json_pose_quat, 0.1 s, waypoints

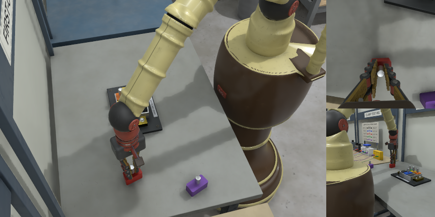R 682 204 876, -1 0 -100, -100 -4 1, 16. Camera 847 754 1866, -29 -57 -77, -90 44 0
{"arm": {"position": [0.682, 0.204, 0.876], "rotation": [0.003, 0.721, -0.693, -0.002], "gripper": 0.016}}

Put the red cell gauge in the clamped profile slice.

{"arm": {"position": [0.682, 0.202, 0.908], "rotation": [0.005, 0.750, -0.661, -0.002], "gripper": 0.000}}
